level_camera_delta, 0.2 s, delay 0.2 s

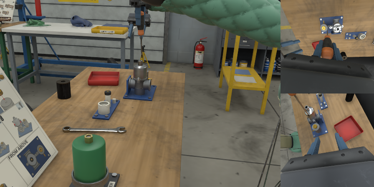R -18 241 1415, -19 75 -63, -96 0 29, 50. L 4 150 1243, 2 100 4, -45 4 -89, 29. Camera 467, 1 36 93, 100 -2 0

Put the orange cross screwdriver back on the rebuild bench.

R499501500 L486516535513408481471
